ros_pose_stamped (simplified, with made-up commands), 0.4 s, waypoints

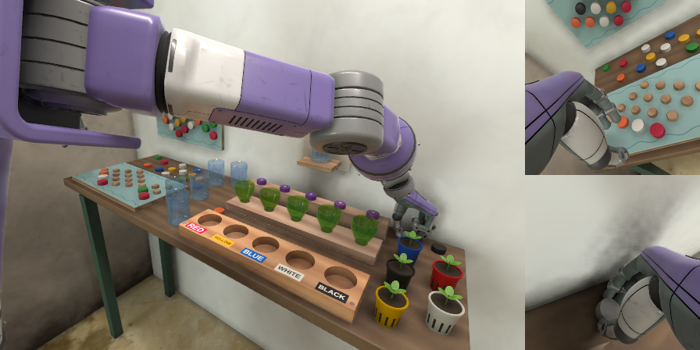R 522 -640 816, 0 0 -100, 34 -94 0, 24, tips 15 27 124, 24 66 125, 6 66 125, -10 40 64. L 414 331 967, 0 0 -100, -100 1 0, 33, tips 15 -23 124, 24 -70 125, 6 -71 126, -10 -41 65. Base. Camera -156 -465 1189, 89 29 -36, 32 -95 4
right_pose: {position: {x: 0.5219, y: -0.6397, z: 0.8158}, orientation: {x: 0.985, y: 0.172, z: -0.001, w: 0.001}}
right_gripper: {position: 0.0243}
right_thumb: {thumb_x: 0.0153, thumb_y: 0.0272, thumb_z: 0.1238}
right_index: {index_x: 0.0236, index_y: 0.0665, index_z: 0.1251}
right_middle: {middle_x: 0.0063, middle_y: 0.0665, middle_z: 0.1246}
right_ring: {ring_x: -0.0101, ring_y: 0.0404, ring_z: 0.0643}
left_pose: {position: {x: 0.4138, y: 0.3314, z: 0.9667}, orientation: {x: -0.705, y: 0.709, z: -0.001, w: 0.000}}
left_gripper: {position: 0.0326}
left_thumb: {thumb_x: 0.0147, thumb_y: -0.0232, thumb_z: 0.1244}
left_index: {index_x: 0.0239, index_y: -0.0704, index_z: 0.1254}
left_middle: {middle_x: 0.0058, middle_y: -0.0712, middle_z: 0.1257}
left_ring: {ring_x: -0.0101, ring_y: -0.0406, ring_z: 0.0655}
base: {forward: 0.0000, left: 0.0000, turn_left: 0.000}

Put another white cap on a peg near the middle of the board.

right_pose: {position: {x: 0.5121, y: -0.6192, z: 0.8755}, orientation: {x: 0.982, y: 0.189, z: -0.001, w: 0.001}}
right_gripper: {position: 0.0093}
right_thumb: {thumb_x: 0.0155, thumb_y: 0.0370, thumb_z: 0.1214}
right_index: {index_x: 0.0226, index_y: 0.0623, index_z: 0.1236}
right_middle: {middle_x: 0.0063, middle_y: 0.0622, middle_z: 0.1234}
right_ring: {ring_x: -0.0101, ring_y: 0.0403, ring_z: 0.0593}
left_pose: {position: {x: 0.4135, y: 0.3316, z: 0.9667}, orientation: {x: -0.705, y: 0.709, z: -0.001, w: 0.000}}
left_thumb: {thumb_x: 0.0149, thumb_y: -0.0232, thumb_z: 0.1244}
left_ring: {ring_x: -0.0101, ring_y: -0.0406, ring_z: 0.0656}
base: {forward: 0.0001, left: 0.0001, turn_left: 0.000}
